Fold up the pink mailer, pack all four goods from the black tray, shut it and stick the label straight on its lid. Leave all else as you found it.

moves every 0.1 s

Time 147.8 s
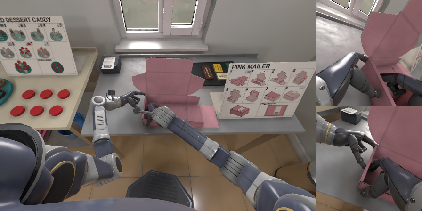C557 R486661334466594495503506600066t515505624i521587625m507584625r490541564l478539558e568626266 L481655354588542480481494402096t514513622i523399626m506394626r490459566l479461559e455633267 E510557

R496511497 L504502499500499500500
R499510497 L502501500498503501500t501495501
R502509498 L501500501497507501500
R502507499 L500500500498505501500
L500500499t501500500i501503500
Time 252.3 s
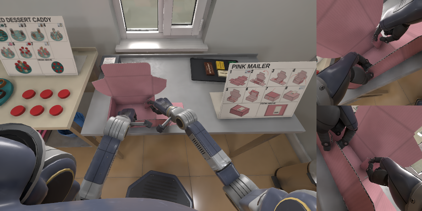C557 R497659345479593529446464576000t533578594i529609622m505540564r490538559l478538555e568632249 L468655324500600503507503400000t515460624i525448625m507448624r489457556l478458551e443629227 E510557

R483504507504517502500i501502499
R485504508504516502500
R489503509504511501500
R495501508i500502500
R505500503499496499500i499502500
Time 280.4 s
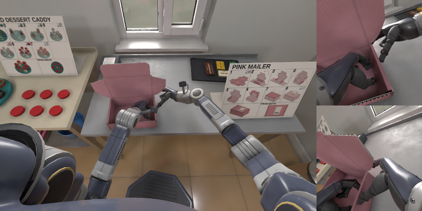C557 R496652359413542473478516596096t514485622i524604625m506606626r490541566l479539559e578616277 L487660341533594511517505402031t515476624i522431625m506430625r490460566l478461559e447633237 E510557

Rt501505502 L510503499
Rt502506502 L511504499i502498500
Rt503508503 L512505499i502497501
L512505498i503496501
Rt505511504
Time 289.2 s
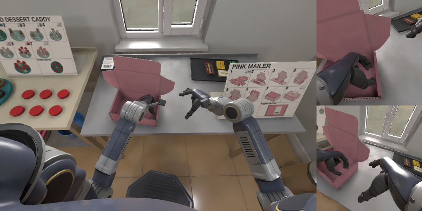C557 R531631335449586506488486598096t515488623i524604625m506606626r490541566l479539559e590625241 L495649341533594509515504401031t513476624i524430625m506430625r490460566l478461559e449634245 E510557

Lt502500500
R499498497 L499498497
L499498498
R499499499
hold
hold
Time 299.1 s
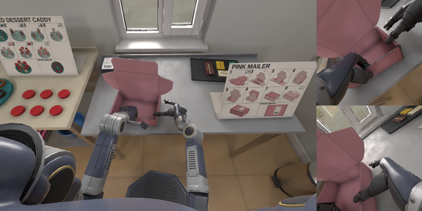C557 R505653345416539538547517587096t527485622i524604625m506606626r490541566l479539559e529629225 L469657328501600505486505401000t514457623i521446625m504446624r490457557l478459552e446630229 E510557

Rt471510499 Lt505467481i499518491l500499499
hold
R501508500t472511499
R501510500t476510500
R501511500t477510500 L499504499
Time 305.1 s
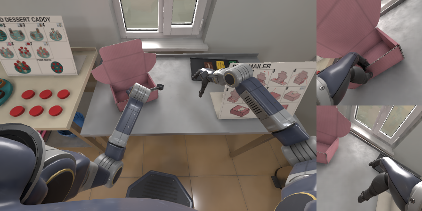C557 R551631365478597506489491599096t515488623i523604625m506606626r490541566l479539559e606599270 L474655359499600503541503409000t513457623i521446625m505446624r490457556l478458551e455633265 E510557

hold
hold
L499500499
R500500500 L499501500
L500502501
R499500500 L500501500
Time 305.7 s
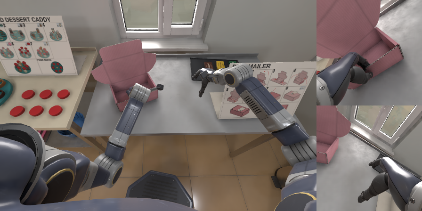C557 R551631365478597506489491599096t515488623i523604625m506606626r490541566l479539559e606599271 L474655359499600503541504409000t513457623i521446625m505446624r490457556l478458551e455633265 E510557

hold
Lt503469483i498518492
hold
L499501499i496515493
L500503499i493507497m500516491
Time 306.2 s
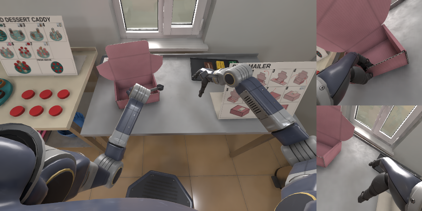C557 R551631365478597506489491599096t515488623i523604625m506606626r490541566l479539559e606599271 L473656359499600503541504409000t513458623i526448624m505445625r490457556l478458551e455633265 E510557

L499503499t502484493i498503499m500508496
Lt501500500i504501500m500501500
Lt501502500i503500499m499499499
Lt501503500i502498499m500498499
Lt500503500i501496500m499497500
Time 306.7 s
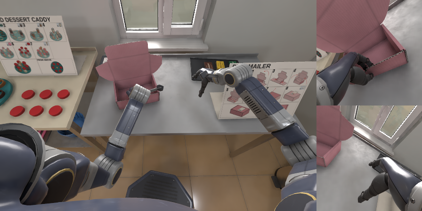C557 R551631365478597506489491599096t515488623i523604625m506606626r490541566l479539559e606599271 L473657359499600503541504409002t514462624i529446624m505443624r490457556l478458551e455633265 E510557

Lt501509500i501490500m500491500r500502502l501501502
Lt501509501i498491501m501493501r500501505l500501503
Li496493501r500502509l501502506
Lr500502509l500500504
Lt501500500i497499500m501500500r499500507l500500502
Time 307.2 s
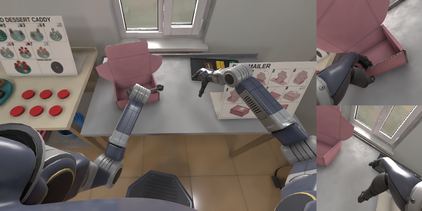C557 R551631366478597506489491599096t515488623i523604625m506606626r490541566l479539559e606599271 L473656359498600504541504409020t515471624i525436625m506436625r490460564l478460556e455633265 E510557

L500495499t500506500i498494500m501495500r499500507l500500502
L500485499r500500507
L500477499r500500502
L499474499m500498500r500500499l501500501
L499473498r500499497
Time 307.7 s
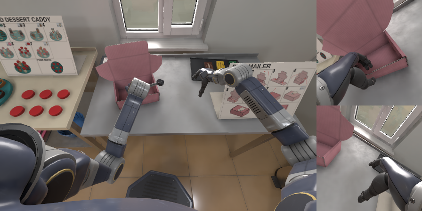C557 R551631365478597506489491599096t515488623i523604625m506606626r490541566l479539559e606599271 L473646359499600503541504409031t515476624i524430625m507430625r490460569l479460558e456632268 E510557

L500474498r500500498l500500501
R498501504501500499500 L497472491r500500498
R497505512502501497500 L491469478500501500500
R496506516503501496500 L481472472503505500500l501501501
R495506517503501496500 L471481472506511501500
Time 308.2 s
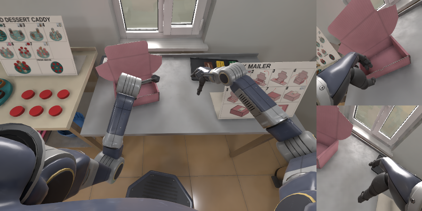C557 R550634371483598509490489599096t515488623i523604625m506606626r490541566l479539559e604599274 L468631350499600507535507407032t515477624i524430625m507430625r490460567l479461559e455632268 E510557

R495506517503501496500 L463488474508514501500
R496506517504500495500 L458491475508515501500
R496507517504500495500 L457491475509516501500
R496508517503501496500 L457491475509516501500
R496507517504501496500e490496513 L457491475509515501500
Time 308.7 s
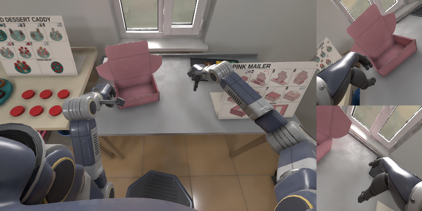C557 R548638382491598515490484598096t515488623i523604625m506606626r490541566l479539559e598598281 L445626337501597523506523403032t515477624i524430625m507430625r490460567l479461560e452634244 E510557

R496506517504501496500 L457492476509515501500
R496506517503501496500 L457492476509516501500
R496507517503501496500 L458491476509516501500
R497505512503501497500 L470492482507512501500
L488496492
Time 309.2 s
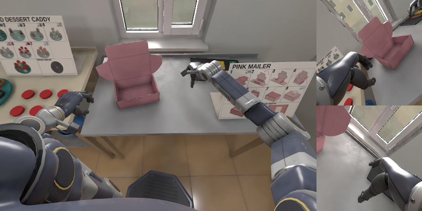C557 R547641390498598520490480597096t515488623i523604625m506606626r490541566l479539559e593596287 L425621326507593537483538409032t515477624i524430625m507430625r490460567l479461560e457634245 E510557

hold
hold
hold
hold
hold
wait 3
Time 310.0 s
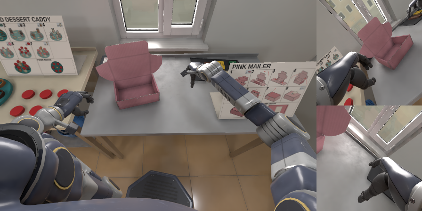C557 R547641390498598521490479597096t515488623i523604625m506606626r490541566l479539559e592596287 L425621326507593537482537409032t515477624i524430625m507430625r490460567l479461560e457634246 E510557

R500499500e493509498
Re486518495
Re484520494
Re483519494
Re482518495
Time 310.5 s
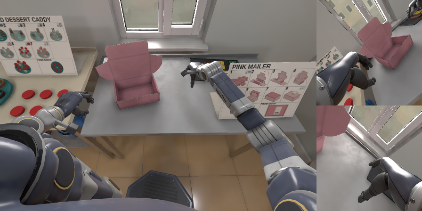C557 R547641390497598520490479597096t515488623i523604625m506606626r490541566l479539559e586605284 L425621326507593537482537409032t515477624i524430625m507430625r490460567l479461560e457634246 E510557

Re481516495
Re480515496
Re480513496
Re480512497
Re479510497
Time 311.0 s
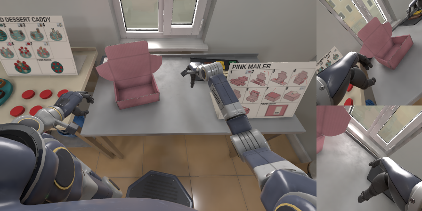C557 R547641390497598520490479597096t515488623i523604625m506606626r490541566l479539559e575613282 L425621326507593537482537409032t515477624i524430625m507430625r490460567l479461560e457634246 E510557

Re479508498
Re479507498
Re482506499
R501499499
R501499499
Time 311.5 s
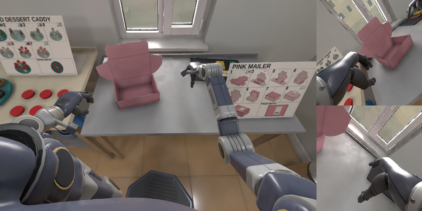C557 R547641390497598521490479597096t515488623i523604625m506606626r490541566l479539559e566617281 L425621326507593537482537409032t515477624i524430625m507430625r490460567l479461560e457634246 E510557

L501499499
hold
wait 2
R501499498
R502499498 B500500502
R503499498 B501500503
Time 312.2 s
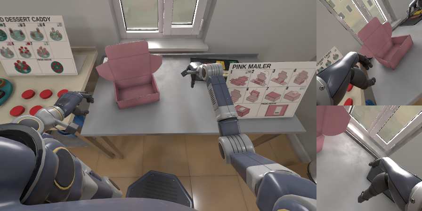C557 R547641390498598521490479597096t515488623i523604625m506606626r490541566l479539559e566617280 L425621326507593537482537409032t515477624i524430625m507430625r490460567l479461560e457634246 E510557

R504499497500501500500 B501499504
R505500497 B501499504
R506500496500501500500 B501500505
R506499495500501500500 B501500506
R506499495500502500500 B502499507
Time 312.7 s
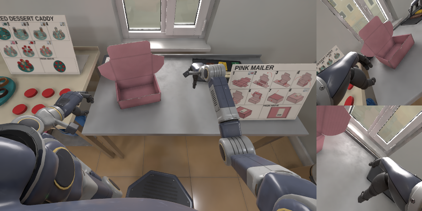C557 R550641389498598520491479597096t515488623i523604625m506606626r490541566l479539559e567618279 L425621326507593537482537409032t515477624i524430625m507430625r490460567l479461560e457634246 E510557

R508499495 B502499508
R509500495500502500500 B502499509
R510500493500502500500 B502499509
R510499492500502500500 B502499510
R511499493500502500500 B503499511
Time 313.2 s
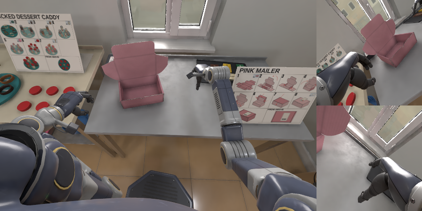C557 R555641386499598521495479598096t515488623i523604625m506606626r490541566l479539559e568620276 L425621326507593537482537409032t515477624i524430625m507430625r490460567l479461560e457634246 E510557

R511499492500502500500 B503499512
R512500492500503500500 B503499513
R513499491500503500500 B503498514
R514499490500503500500 B503498515
R515499489500503500500 B503498515
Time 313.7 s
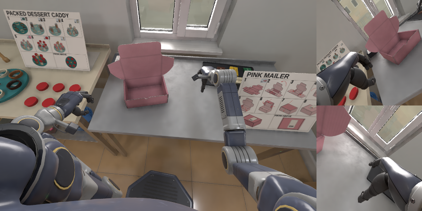C557 R562641382500598521500479598096t515488623i523604625m506606626r490541566l479539559e569622272 L425621326507593537482537409032t515477624i524430625m507430625r490460567l479461560e457634246 E510557

R514499489500503499500 B504499515
R515500488500503499500 B504499516
R515500488500503500500 B504498517
R515500487500503500500 B504498518
R517499486500504500500 B504498519
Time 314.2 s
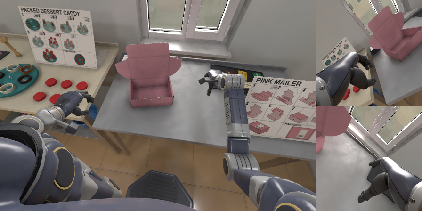C557 R570641375502598521506479598096t515488623i523604625m506606626r490541566l479539559e569625267 L425621326507593537482537409032t515477624i524430625m507430625r490460567l479461560e457634246 E510557

R517499486500504500500 B504498519
R517499486500504500500 B505498520
R517500485500504500500 B505498520
R517500484500504500500 B505498520
R517500483500504500500 B505498521
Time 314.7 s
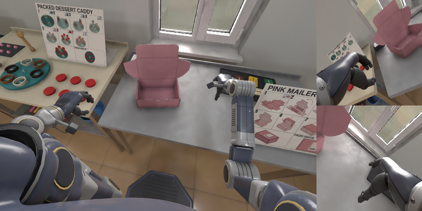C557 R580641367503598521514479597096t515488623i523604625m506606626r490541566l479539559e569628260 L425621326507593537482537409032t515477624i524430625m507430625r490460567l479461560e457634246 E510557

R517499482500504500500 B505498522
R518499482499504500500 B505497522
R518499482499504500500 B505497522
R518500481500505500500 B505498523
R517500480500505500500 B505498523
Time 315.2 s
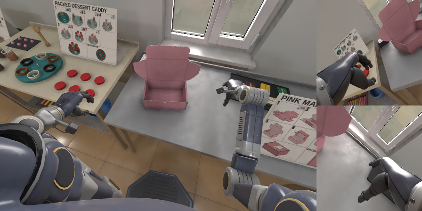C557 R590641358505598520522479595096t515488623i523604625m506606626r490541566l479539559e568630254 L425621326507593537482537409032t515477624i524430625m507430625r490460567l479461560e456634246 E510557

R516499480500504500500 B505498523
R517499479500504500500 B505498524
R517499479500505500500 B506497524
R517500478500505500500 B506497524
R517500478500505500500 B505498524
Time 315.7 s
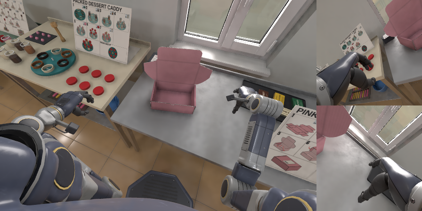C557 R600641347506598520530479593096t515488623i523604625m506606626r490541566l479539559e566632247 L425621326507593537482537409032t515477624i524430625m507430625r490460567l479461560e457634246 E510557

R516500478500505500500 B505498524
R515499477500505500500 B506497525
R515499476499505500500 B506497525
R515500476499505500500 B506498525
R515500476500505500500 B506498524
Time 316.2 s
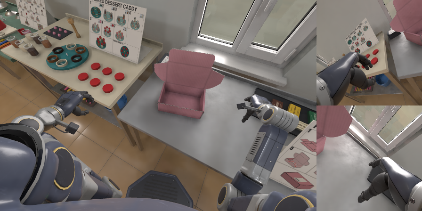C557 R609641334508598519539479590096t515488623i523604625m506606626r490541566l479539559e562633241 L425621326507593537482537409032t515477624i524430625m507430625r490460567l479461560e456634246 E510557

R513499476500504500500 B505497524
R513499476500504500500 B505497524
R514500475500505500500 B506498525
R513500475500505500500 B506498525
R511499476500505500500 B505497524
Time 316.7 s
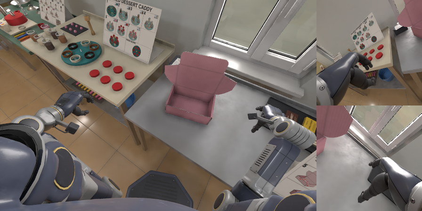C557 R616641321510598519547479586096t515488623i523604625m506606626r490541566l479539559e558634236 L425621326507593537482537409032t515477624i524430625m507430625r490460567l479461560e456634246 E510557

R511500476500505500500 B505497524
R512499475500505500500 B506498524
R511499475499504500500 B506498523
R509500476499504500500 B505498523
R509500476500505500500 B505497523
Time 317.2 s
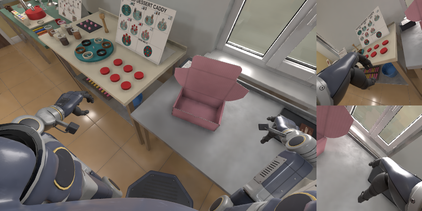C557 R623641307511598517555480581096t515488623i523604625m506606626r490541566l479539559e553634233 L425621326507593537482537409032t515477624i524430625m507430625r490460567l479461560e456634246 E510557

R508499476500505500500 B505497522
R508500476500504500500 B505498522
R508500476500504500500 B505498522
R507500477500504500500 B505498521
R506499478500504500500 B505498520
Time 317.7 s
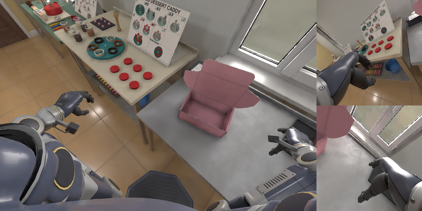C557 R627641295513598516561479576096t515488623i523604625m506606626r490541566l479539559e549634230 L425621326507593537482537409032t515477624i524430625m507430625r490460567l479461560e457634246 E510557

R506499478500504500500 B505498520
R506500478500504500500 B504498520
R505500478500504500500 B504498519
R504499479500503500500 B504498518
R504500480500503500500 B504498518
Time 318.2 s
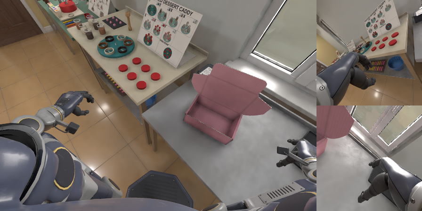C557 R631641283514598516567479572096t515488623i523604625m506606626r490541566l479539559e546633230 L425621326507593537482537409032t515477624i524430625m507430625r490460567l479461560e457634246 E510557

R504500480500504500500 B504498517
R503499481500503500500 B504498516
R503499482500503500500 B504499516
R503500483500503500500 B503499515
R502500484500503500500 B503498514
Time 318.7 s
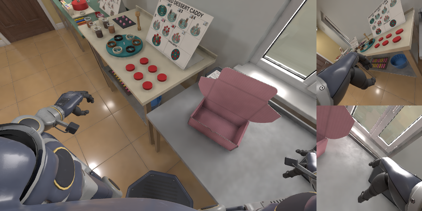C557 R633641273515598515571479567096t515488623i523604625m506606626r490541566l479539559e543633229 L425621326507593537482537409032t515477624i524430625m507430625r490460567l479461560e456634246 E510557

R502500484500503500500 B503498514
R502500485500502500500 B503499513
R502500486500502500500 B503499512
R501499487499503500500 B503499511
R500499488 B502499511
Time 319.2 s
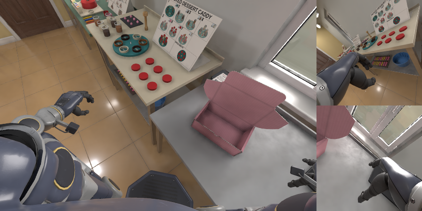C557 R634641265516598513574479564096t515488623i523604625m506606626r490541566l479539559e542633230 L425621326507593537482537409032t515477624i524430625m507430625r490460567l479461560e457634246 E510557

R501500489500502500500 B502499510
R501500489 B502499509
R501500490500501500500 B502499508
R501500492500501500500 B502499507
R500500493500502500500 B501499506
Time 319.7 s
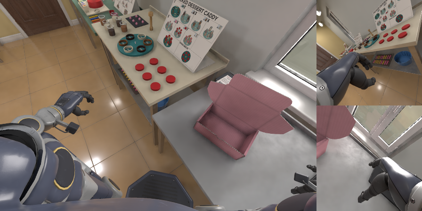C557 R634641260516598513576479562096t515488623i523604625m506606626r490541566l479539559e541633230 L425621326507593537482537409032t515477624i524430625m507430625r490460567l479461560e457634246 E510557

R500500493 B501500505
R500499494 B501500504
R500499496 B501500503
R500499497500501500500 B500499503
R500500497
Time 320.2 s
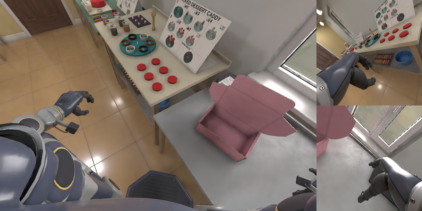C557 R635641258517598513577479560096t515488623i523604625m506606626r490541566l479539559e541633230 L426621326507593537482537409032t515477624i524430625m507430625r490460567l479461560e457634246 E510557

hold
hold
hold
hold
E488499
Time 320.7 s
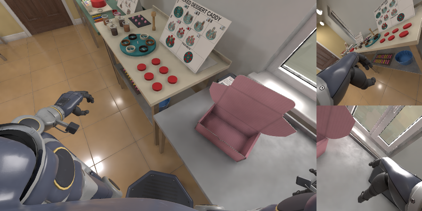C557 R634641257517598512577479560096t515488623i523604625m506606626r490541566l479539559e540633230 L426621326507593537482537409032t515477624i524430625m507430625r490460567l479461560e457634246 E510557

E464498
E431495
E399493
E374491
E360491
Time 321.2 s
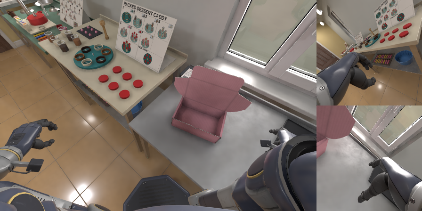C556 R614642306511598518548479585096t515488623i523604625m506606626r490541566l479539559e538633245 L395622290492593536519537409032t515477624i524430625m507430625r490460567l479461560e454634228 E488555

E357491
E366491
E387492
E417494
E452497
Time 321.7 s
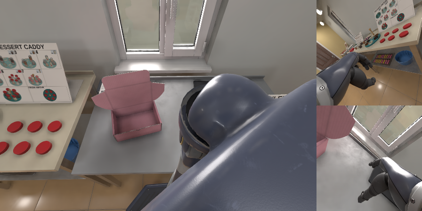C553 R540642360497598520483479596096t515488623i523604625m506606626r490541566l479539559e520634264 L382623208471593523572537442032t515477624i524430625m507430625r490460567l479461560e467635198 E448552

hold
hold
hold
hold
hold
hold
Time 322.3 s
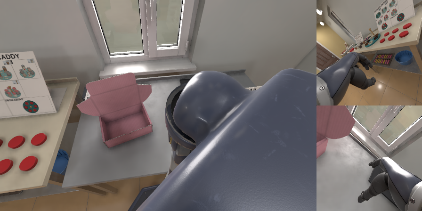C553 R530643363495598520476479595096t515488623i523604625m506606626r490541566l479539559e518634266 L384623199469593521576537447032t515477624i524430625m507430625r490460567l479461560e469635195 E444552

R507501508499508501500t500505501i500495500m500495499
R514502516498516501500t500511501i500488500m500488499
R516502519498518501500t500512501i500490500m500489500
R516502519499518502500t500511500i500494498m500489500
R516502518499519502500t500505500m500495500
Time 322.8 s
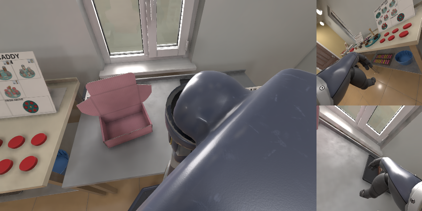C553 R538644372498598518505482598074t515503624i523591625m506592625r490541566l479539559e518635272 L384623199469593521576537447032t515477624i524430625m507430625r490460567l479461560e469635195 E444552

R516502518498519501500t500501500m501500500
R515502518498518501500t500507500i500495500m500497500r500500499
R515502518498518501500t499500500i500498500m500499500r500499500
R516502518498518501500t500505500i500496501m500496500r500500499
R516502519498518501500t500498500i500501500m500499500r500500501
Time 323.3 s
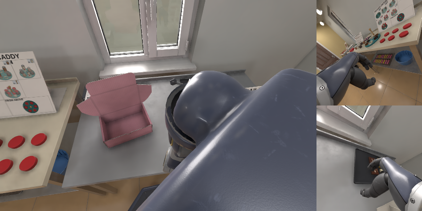C553 R546645382501599513540487591067t515507625i523588625m506589625r490540566l479539559e518635284 L384623199469593521576537447032t515477624i524430625m507430625r490460567l479461560e469635195 E444552

R516502518498518501500r500500501
R516502518498518501500r500500501
R516502518498519501500
R515502518499519501500r500500499
R515502518499518501500
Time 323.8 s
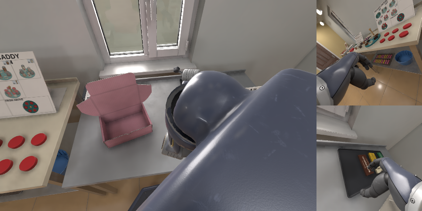C553 R555647393502600509570492571069t515505625i523589625m506588625r490540566l479539559e517633300 L384623199469593521576537447032t515477624i524430625m507430625r490460567l479461560e469635195 E444552

R516502518498518501500
R517502518498518501500
R517502518498518501500
R516501518498518501500
R516501518499518501500
